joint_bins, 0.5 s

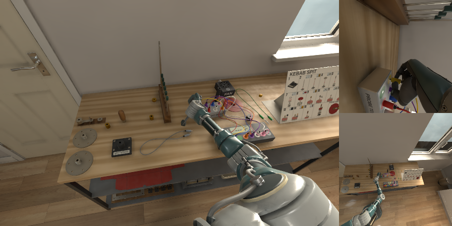R joints 18 35 -12 67 -17 -45 6, 583 -532 67, 0 -77 -63, 100 0 0, 0, tips 16 36 106, 18 58 109, 7 45 63, -10 43 56, -22 42 51. Torso joints 782. Base. Camera 118 -43 740, 57 -33 -75, -51 -86 0

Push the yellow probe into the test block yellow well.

129 126 127 124 125 130 129 0 128 128 128 128 128 128 128 128 128 128 128 128 128 128 128 128 128 128 128
